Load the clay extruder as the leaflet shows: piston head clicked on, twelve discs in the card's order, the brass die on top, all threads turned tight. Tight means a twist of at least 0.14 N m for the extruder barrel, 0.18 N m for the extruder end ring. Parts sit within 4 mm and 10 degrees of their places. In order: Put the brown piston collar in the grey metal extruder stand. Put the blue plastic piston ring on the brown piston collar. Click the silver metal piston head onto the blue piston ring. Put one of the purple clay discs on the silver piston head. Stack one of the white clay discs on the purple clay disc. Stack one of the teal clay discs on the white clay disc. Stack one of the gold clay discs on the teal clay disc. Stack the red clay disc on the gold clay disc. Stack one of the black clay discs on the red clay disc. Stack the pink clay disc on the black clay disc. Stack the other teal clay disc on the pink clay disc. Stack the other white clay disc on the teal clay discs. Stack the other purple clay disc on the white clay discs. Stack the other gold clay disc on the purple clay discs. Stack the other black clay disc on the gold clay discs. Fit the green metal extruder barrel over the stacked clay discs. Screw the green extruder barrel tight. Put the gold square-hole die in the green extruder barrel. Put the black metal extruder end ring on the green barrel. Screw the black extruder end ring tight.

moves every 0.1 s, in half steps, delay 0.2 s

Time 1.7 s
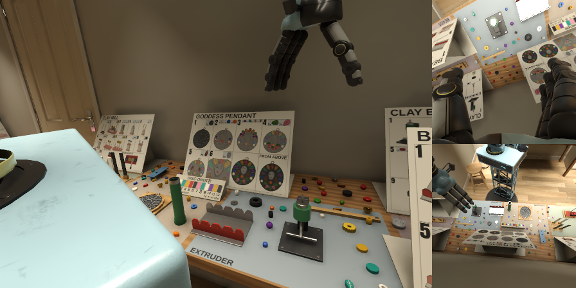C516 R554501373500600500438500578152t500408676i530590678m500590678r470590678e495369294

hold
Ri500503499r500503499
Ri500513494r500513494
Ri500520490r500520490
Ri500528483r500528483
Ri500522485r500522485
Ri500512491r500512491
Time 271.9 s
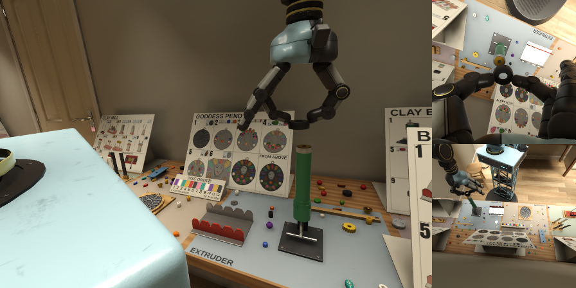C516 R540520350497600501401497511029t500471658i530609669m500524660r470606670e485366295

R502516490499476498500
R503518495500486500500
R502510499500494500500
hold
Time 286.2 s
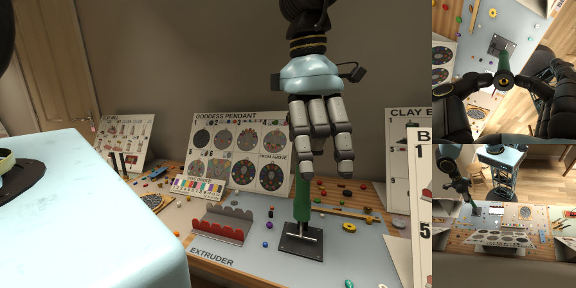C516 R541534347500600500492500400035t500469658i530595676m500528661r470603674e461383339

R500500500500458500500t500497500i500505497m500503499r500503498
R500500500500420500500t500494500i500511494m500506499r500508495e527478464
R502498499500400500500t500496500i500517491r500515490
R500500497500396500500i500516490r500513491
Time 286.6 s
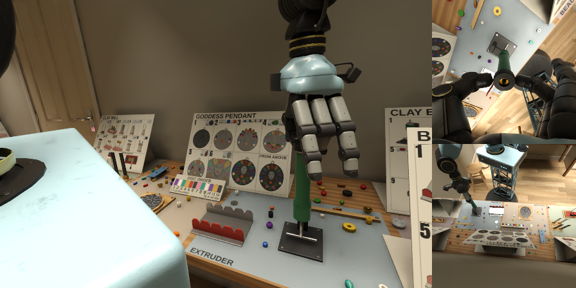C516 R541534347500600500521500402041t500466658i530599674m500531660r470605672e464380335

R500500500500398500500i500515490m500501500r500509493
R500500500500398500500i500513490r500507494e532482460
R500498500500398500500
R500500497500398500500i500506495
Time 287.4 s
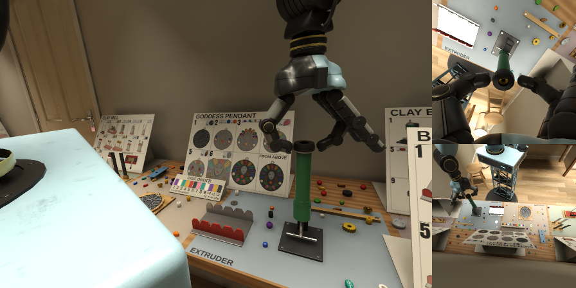C516 R542534347500600500600500505047t500464658i530624657m500534660r470620661e476373320

R502500499500398500500r500502498
R502500499500400500500r500503498
R500500500500400500500r500504496
R500500500500402500500r500502498
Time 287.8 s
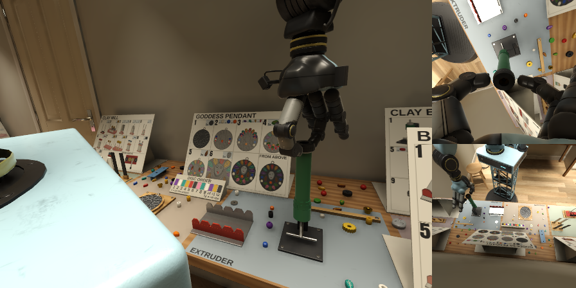C516 R542535347500600500563500578047t500464658i530624657m500534660r470623659e482372312

R500498500500402500500
R500498500500402500500
R499500498500402500500e516498482
R502500499500404500500
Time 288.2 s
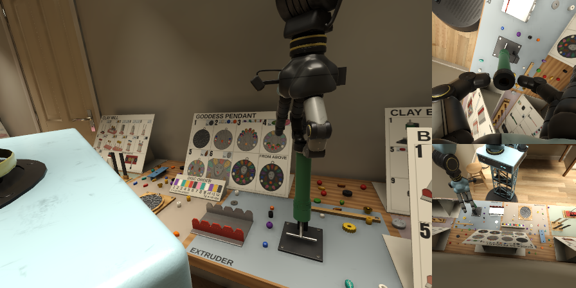C516 R541534347500600500504500600047t500464658i530624657m500534660r470625657e486371308

R500500500500404500500
R502500499500402500500
R500500500500402500500
R500500500500402500500
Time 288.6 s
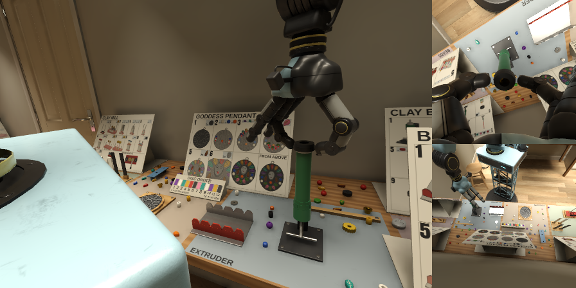C516 R541534347500600500431500572047t500464658i530624657m500534660r470625657e491370303

R500500500500402500500
R500500500500402500500
R500500500500402500500e517500486
R500500500500404500500
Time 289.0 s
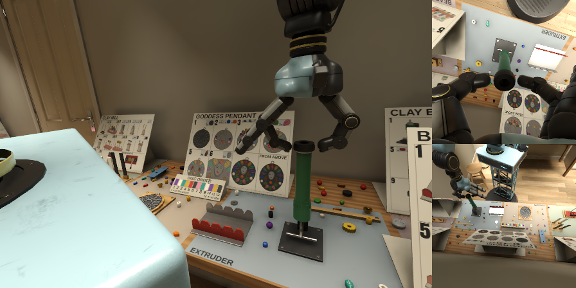C516 R541534347500600500402500517047t500464658i530624657m500534660r470625657e494370299

R500500500500404500500
R502500499500430500500
hold
R498500501500494500500
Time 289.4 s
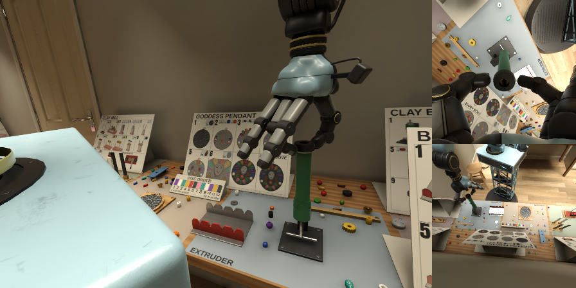C516 R542534347500600500415500447047t500464658i530624657m500534660r470625657e499370295

hold
Rt500499500
R502500499500502500500t500503500m500496500
R500502500t500504500m500495500
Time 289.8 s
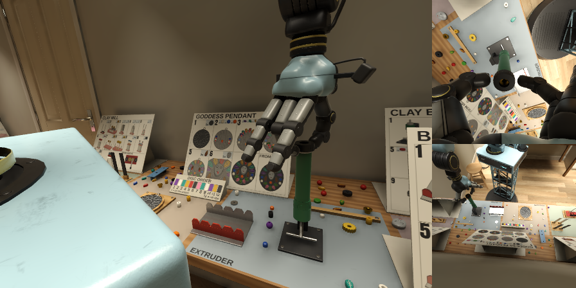C516 R541534347500600500417500444047t500464658i530624657m500534660r470625657e499371295

Rm500495500
Rt500504500m500495500
Rt500505500m500495500
Rt500505500m500501500
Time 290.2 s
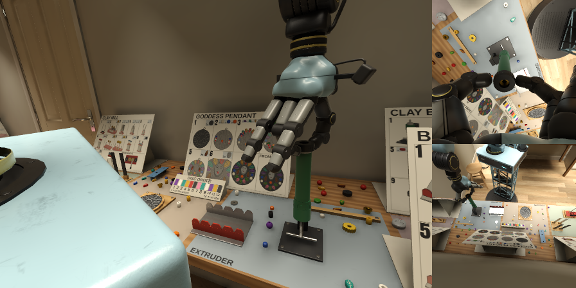C516 R542535347500600500417500445039t500467658i530624657m500530660r470625657e499371295

R500500500500528500500m500501500
R500500500500568500500t500500499m500497499r500499501
R498500501500592500500t500501498i500495504m500492497r500495505
R500498500500598500500t500503498i500493506m500489496r500493506
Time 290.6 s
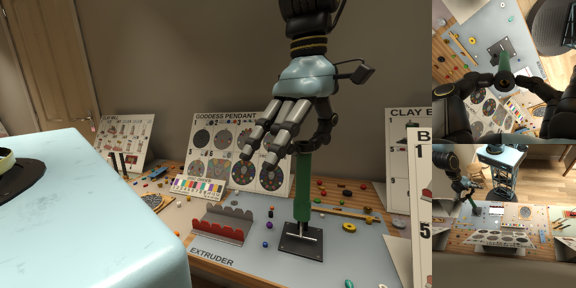C516 R542535347500600500406500465035t500471658i530624657m500529660r470625657e498371296

R502498499500598500500i500493506r500493506
R502498499500598500500t500504499i500492506m500490497r500492506
R502498499500600500500i500492506r500492506e475500523
R503498500500600500500i500492506r500492506
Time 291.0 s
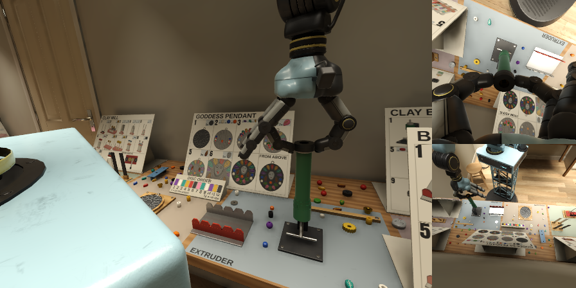C516 R541535347500600500404500526034t500470657i530618663m500527660r470618663e495370299

R501498502500598500500t500504498i500492505m500490496r500492505
R502500499500598500500i500492505r500493505
R502500499500598500500i500493504
R502498499500598500500i500492504r500496502
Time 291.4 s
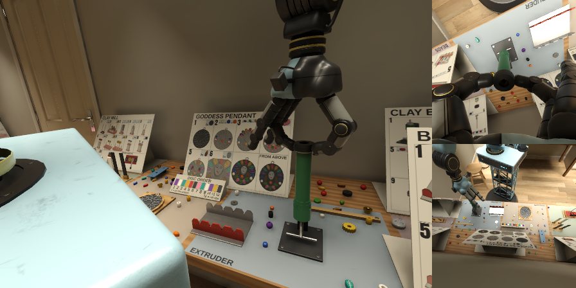C516 R541535347500600500445500584033t500471658i530608670m500527660r470608670e491370304

R502498499500598500500r500501499e476502525
R502498499500598500500i500495503
R502498499500598500500i500495502r500498501
R502498499501598502500
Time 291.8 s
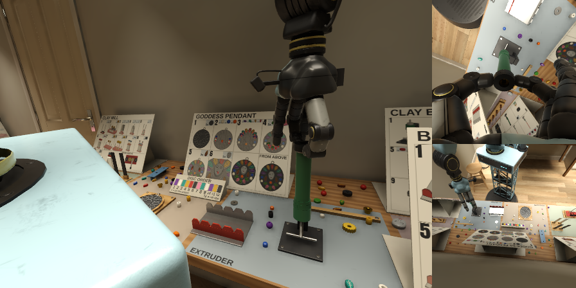C516 R541535347500600500514500599033t500471657i530599674m500527660r470605672e486371308

R502498499501600502500
R502498499500602500500e473506530
R502498499500602500500r500498501
R502498499500602500500
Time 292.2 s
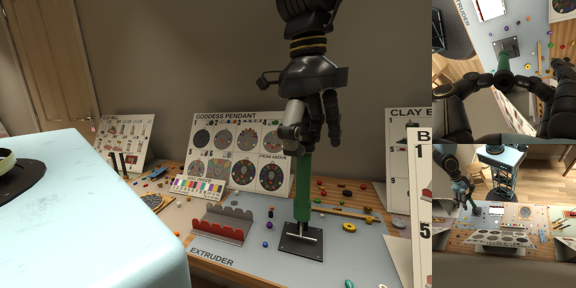C516 R541535347500600500576500565033t500470658i530595676m500527660r470602673e482372313

R500498497500602500500
R499498498500602500500r500498501
R499498498500602500500e467514535
R500498497500604500500
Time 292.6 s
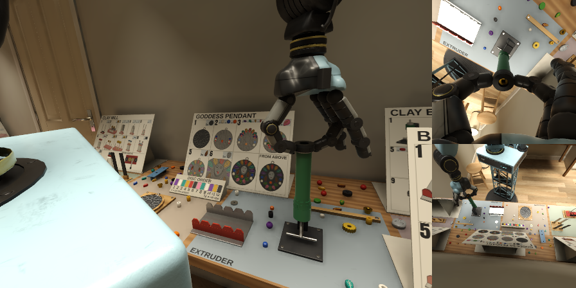C516 R541535347500600500599500486033t500470658i530595676m500526660r470601674e475374321

R499498498500604500500
R500498500500602500500
R499498498500602500500e463522543
R500498500500602500500
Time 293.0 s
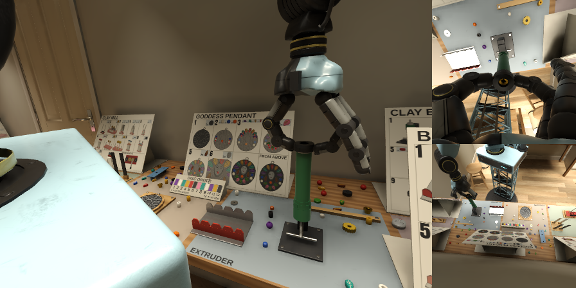C516 R542535347500600500570500428033t500470658i530595676m500526660r470600675e470376327

R500498500500602500500
R500498500500584500500
R500498500500544500500
R500498500500512500500
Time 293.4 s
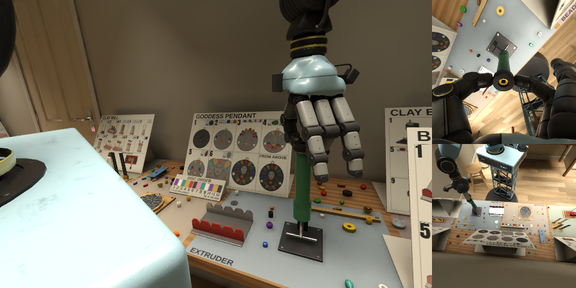C516 R542535347500600500503500400033t500470658i530595676m500526660r470600675e463381336

hold
hold
hold
Rt500504498m500493497r500499500
R500496500t500502499m500497499
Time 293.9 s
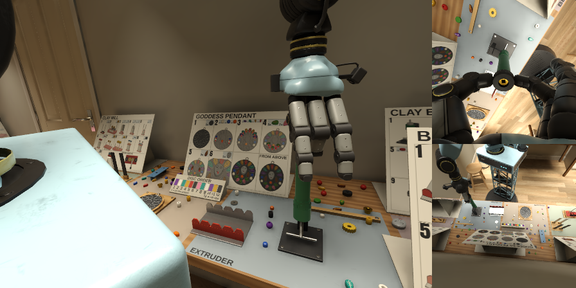C516 R541535347500600500492500400033t500470658i530595676m500526660r470600675e461383339

Rt500499500m500501500r500501500
Rr500501500
Rt500499500
R500498500500494500500t500499500m500500499
R500500500500458500500t500497500m500502500e510490484
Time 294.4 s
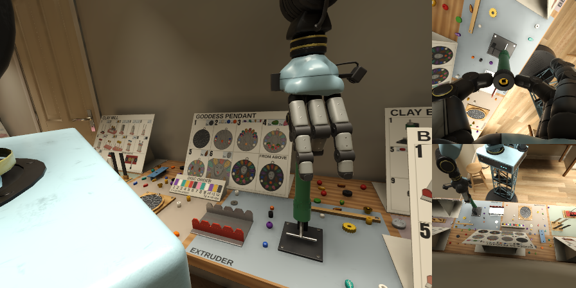C516 R541534347500600500492500400036t500469658i530595676m500528661r470600675e461383339

R500502500500420500500t500494500i500509496m500507499r500507496
R502500499500400500500t500495500i500516491m500507499r500513492
R502500499500398500500t500497500i500517490m500505499r500518488
R500500500500398500500i500516489m500501500r500516488
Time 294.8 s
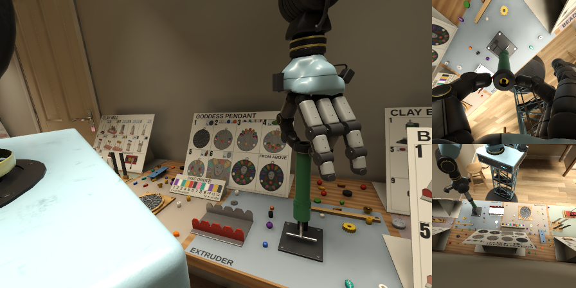C516 R541535347500600500539500408045t500465658i530602672m500533660r470606672e465379333

R500500500500398500500i500513491
R500498500500396500500i500510493r500507494e529482463
R500498497500398500500i500507494r500505496
R499500498500398500500i500504497
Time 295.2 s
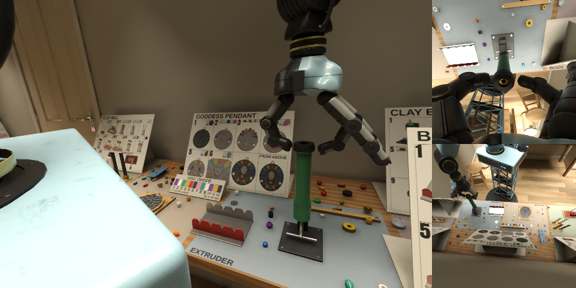C516 R542535347500600500587500451048t500464658i530619662m500535660r470620661e471376326

R500500500500398500500
R500500500501398502500
R500498500501398502500
R502500499500398500500e522494474
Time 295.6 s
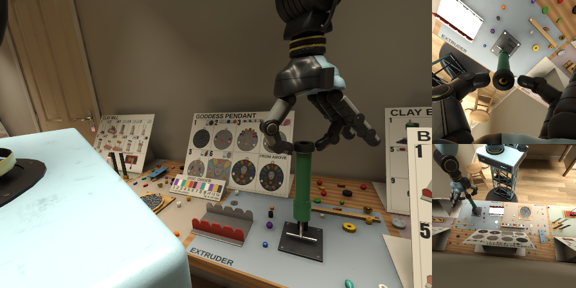C516 R542535347500600500597500524048t500464658i530625657m500534660r470625657e477373319

R502500499500400500500
R500500500500400500500
R502498499500402500500
R500500497500402500500
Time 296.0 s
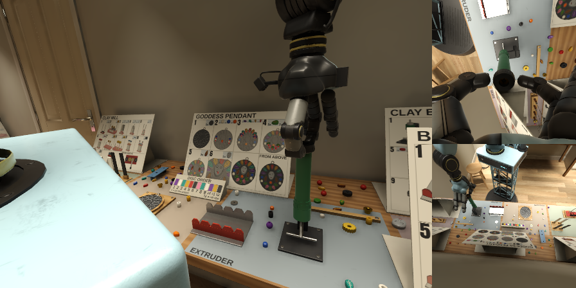C516 R541535347500600500555500583048t500464658i530625657m500534660r470625657e483372313

R499500498500402500500
R500500500500402500500
R500498500500404500500e514498483
R500500500500404500500
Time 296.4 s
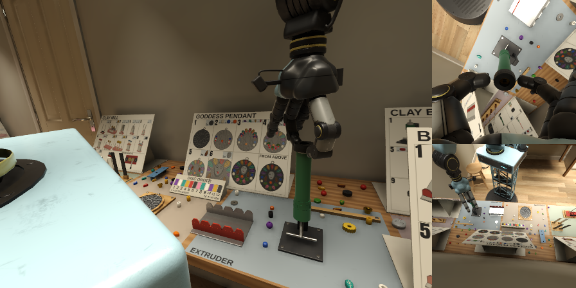C516 R541535347500600500486500599048t500464658i530625657m500534660r470625657e487371307

R500500500500402500500
R502500499500402500500
R500500500500402500500
R498500501500402500500
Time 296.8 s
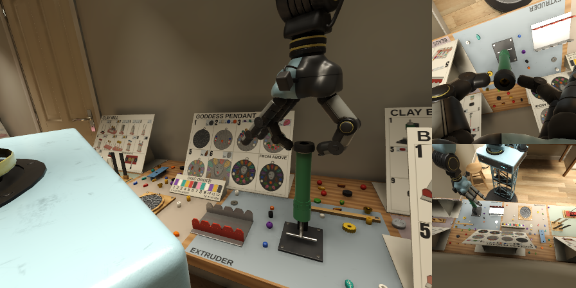C516 R542535347500600500425500566048t500464658i530625657m500534660r470625657e491370303

R500500500500402500500
R502500499500402500500
R500500500500402500500e517502483
R500500500500404500500
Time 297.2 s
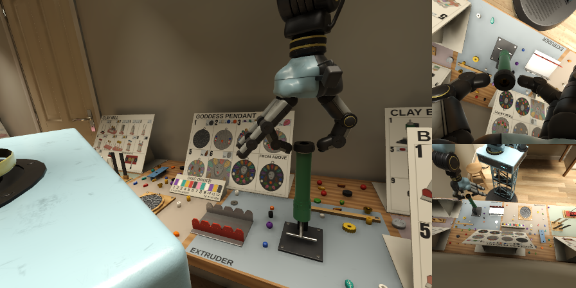C516 R541535347500600500400500499048t500464658i530625657m500534660r470625657e495370298

R500500500500432500500
R500500500500470500500
hold
hold
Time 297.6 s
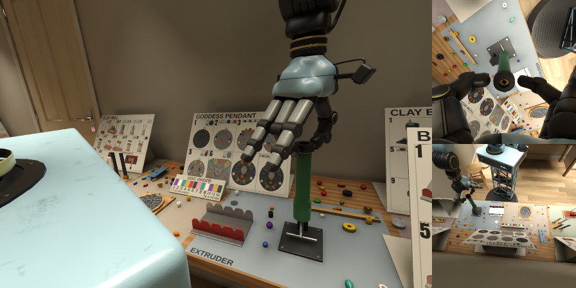C516 R542535347500600500416500445048t500464658i530625657m500534660r470625657e499371295

R502500499
R502502499t500503500m500496500
Rt500504500m500495500
hold
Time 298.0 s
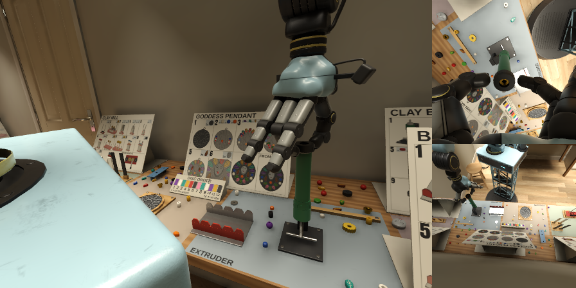C516 R542535347500600500417500445047t500464658i530625657m500534660r470625657e499371295

Rt500504500m500495500
Rt500506500m500495500
Rm500499500
R500500500500506500500t500504500m500501500
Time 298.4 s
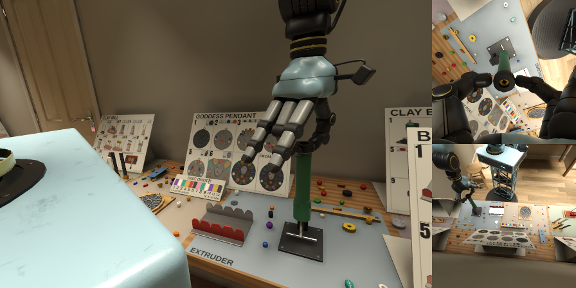C516 R541535347500600500417500445038t500468658i530625657m500529660r470625657e499371295

R500500500500540500500t500500499m500496498
R500500500500576500500t500504498i500497503m500488496r500497503
R498500501500594500500t500508496i500493506m500482493r500493506
R500498500500598500500t500509496i500492507m500482492r500491508
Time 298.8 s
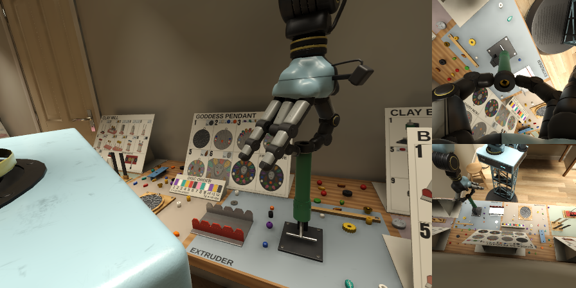C516 R541535347500600500405500470034t500471658i530624658m500528660r470624658e498371296

R503498500500598500500t500510496i500492506m500482493r500492506
R503498500500598500500i500492506r500492506e476500525
R503498500500598500500i500492506r500493505
R501498502500598500500i500492505m500482492
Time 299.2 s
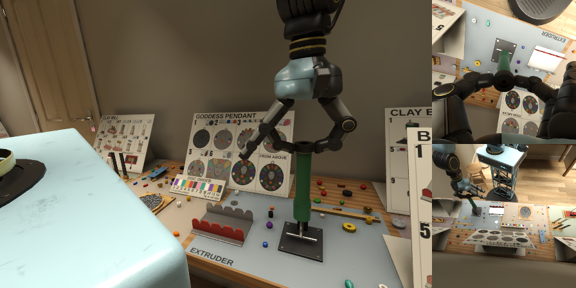C516 R541535347500600500405500531032t500471657i530615665m500527660r470613667e495371299

R503498500500598500500
R503498500500598500500
R503498500500598500500i500494503r500502499
R503498500500598500500i500493504e476502525
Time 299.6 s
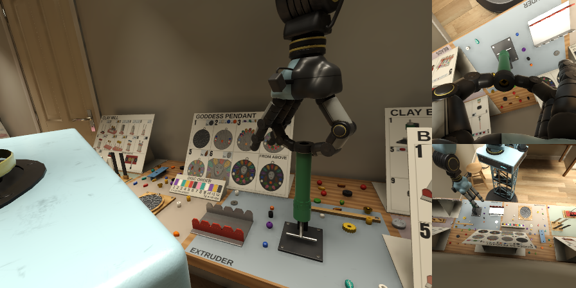C516 R541535347500600500449500586032t500472658i530606671m500527660r470606671e491371304

R503498500500598500500
R503498500500600500500i500495503
R503498497500602500500
R503498497500602500500
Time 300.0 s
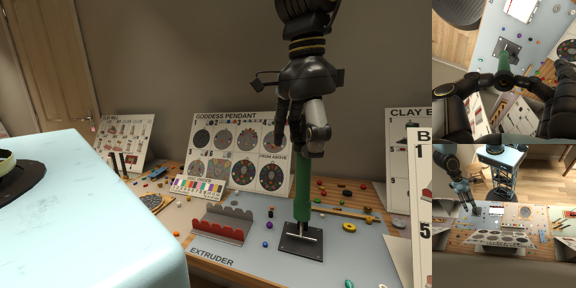C516 R541535347500600500518500598032t500471658i530600674m500526660r470608670e486371309

R502498499500602500500e475506529
R503498497500604500500
R503498497500604500500
R503498497501592502500
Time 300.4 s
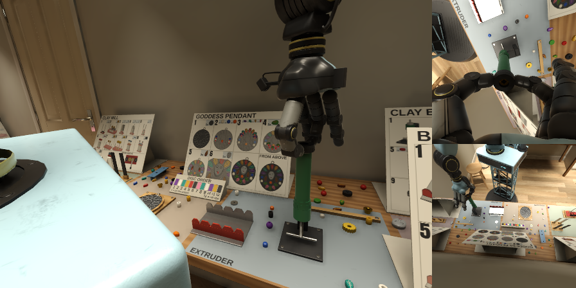C516 R541535347500600500580500560032t500471658i530597676m500526660r470608670e481372314

R502498496501574502500
R502498496500560500500e479506522
R500498497500556500500
R500498497500556500500
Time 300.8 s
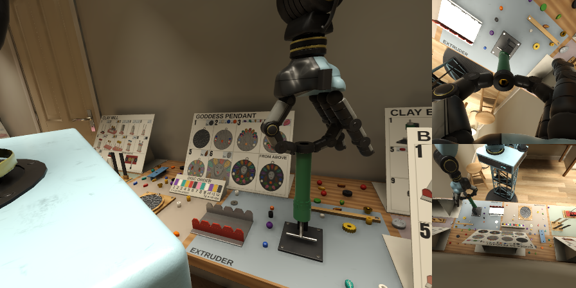C516 R541535347500600500600500497032t500471658i530597676m500526660r470608670e476374321

R500498497500556500500
R500498497500554500500
R500498497500554500500
R500498497500556500500
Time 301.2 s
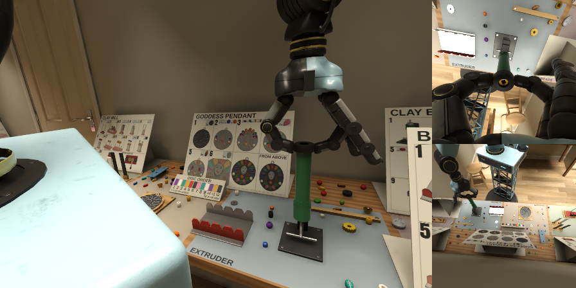C516 R542535347500600500591500458032t500471658i530597676m500526660r470608670e473375325

R500498497500556500500
R499498498500556500500
R500498500500558500500e478514526
R500500500500500500500
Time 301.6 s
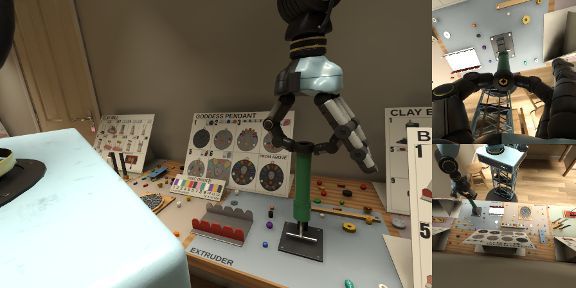C516 R541535347500600500571500430032t500470658i530597676m500526660r470608670e470377328

hold
hold
hold
hold
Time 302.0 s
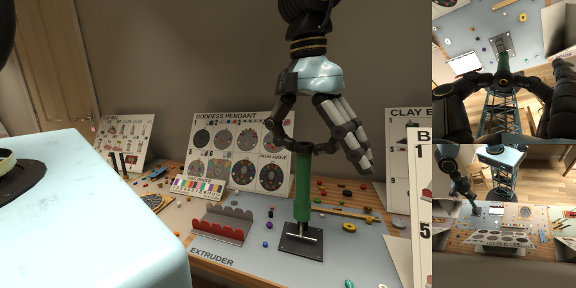C516 R542535347500600500567500426032t500470658i530597676m500526660r470608670e469377329

R499500498500500500500
R499500498500506500500t500513494i500501499m500481491
R499500498500514500500m500480491
R499498498500518500500i500500499
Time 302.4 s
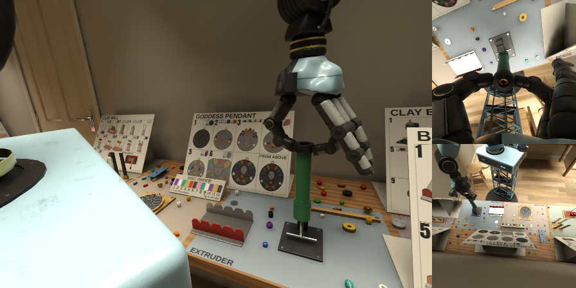C516 R542535347500600500566500425032t500470658i530597676m500526660r470608670e469378330

R499498498500520500500i500498501
R499500498500520500500
R499500498500518500500
R499500498500514500500
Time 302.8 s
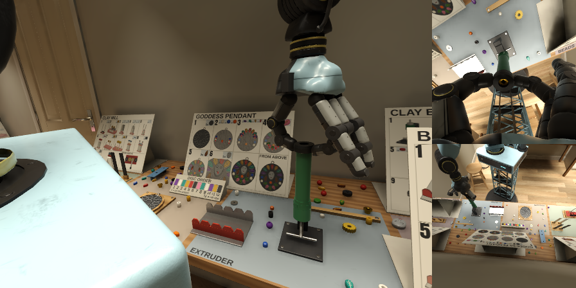C516 R542535347500600500556500417032t500470658i530597676m500526660r470608670e468378331

R499498498500510500500
R497498500500508500500
R497500500502508499500
R499500498503508500500
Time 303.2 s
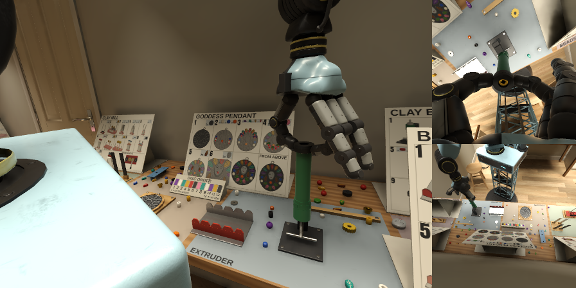C516 R542535347500600499549499413032t500471657i530596676m500526660r470608670e467379332

R499498498501508502500
R500498500500512500500
R500500500500516500500
R500500500500518500500
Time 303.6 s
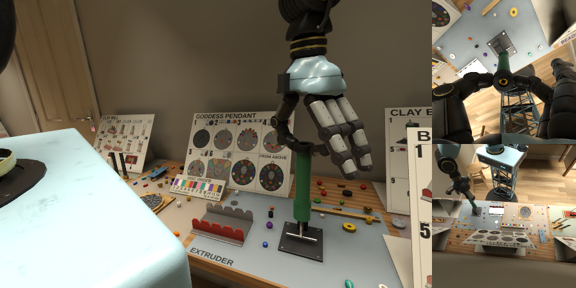C516 R542535347500600500544500410031t500471658i530596676m500525660r470608670e467379332

R500500500500518500500
R500498500500516500500
R500500500500512500500
R500500500500508500500
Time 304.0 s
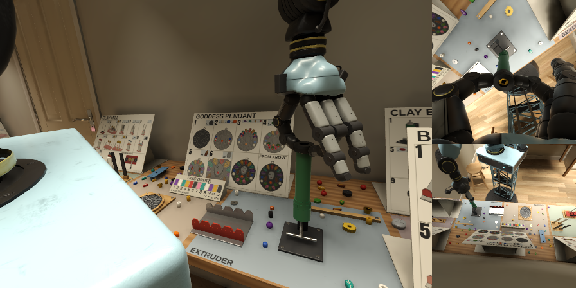C516 R541535347500600500532500405031t500471657i530596676m500525660r470608670e465380334

R500498500500508500500
R500500500500508500500
R500500500500508500500
R500498500501508502500
